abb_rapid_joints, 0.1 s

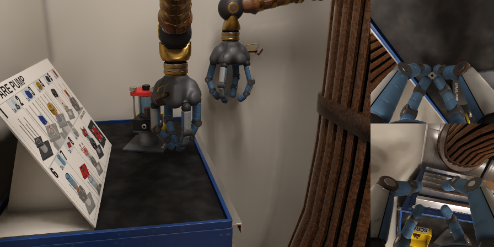R joints -9 -44 15 121 10 -78 -61, 201 -330 103, 0 0 -100, 54 84 0, 62, tips 0 -40 179, 41 0 179, -1 41 178, -40 0 179. L joints 17 49 -124 87 45 -62 -68, 407 -49 52, 0 0 -100, 95 30 0, 13, tips 0 16 178, 16 0 178, -1 -16 178, -17 1 178. Torso joints 845. Base. Camera 490 804 382, -11 -94 -31, -99 13 -2
T_ROB_R: MoveAbsJ [-9.4,-43.9,14.7,120.7,10.4,-77.8,-60.9], vmax, fine, tool0;
T_ROB_R: g_MoveTo 61.8;
T_ROB_R: Set_thumb [0.0,-40.5,178.8];
T_ROB_R: Set_index [40.7,-0.2,179.4];
T_ROB_R: Set_middle [-0.5,40.9,178.4];
T_ROB_R: Set_ring [-40.2,0.0,179.2];
T_ROB_L: MoveAbsJ [17.3,49.5,-124.5,86.6,44.9,-62.0,-68.2], vmax, fine, tool0;
T_ROB_L: g_MoveTo 13.3;
T_ROB_L: Set_thumb [0.0,16.5,178.1];
T_ROB_L: Set_index [16.4,-0.4,178.1];
T_ROB_L: Set_middle [-0.6,-16.4,178.5];
T_ROB_L: Set_ring [-16.5,0.6,178.2];
Set_torso [845.3];
Set_base [0.0,0.0,0.0];

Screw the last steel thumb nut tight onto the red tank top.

T_ROB_R: MoveAbsJ [-9.3,-44.0,14.7,120.9,10.4,-77.8,-60.9], vmax, fine, tool0;
T_ROB_R: Set_thumb [0.0,-40.6,178.8];
T_ROB_R: Set_index [40.8,-0.2,179.4];
T_ROB_R: Set_middle [-0.5,41.0,178.4];
T_ROB_R: Set_ring [-40.3,0.0,179.1];
T_ROB_L: MoveAbsJ [22.4,48.0,-120.7,93.3,42.6,-70.0,-50.0], vmax, fine, tool0;
T_ROB_L: g_MoveTo 0.4;
T_ROB_L: Set_thumb [0.0,7.6,172.8];
T_ROB_L: Set_index [2.5,-0.4,170.2];
T_ROB_L: Set_middle [0.1,-2.1,170.6];
T_ROB_L: Set_ring [-2.5,-0.4,170.2];
Set_torso [844.3];
Set_base [0.0,0.1,0.0];
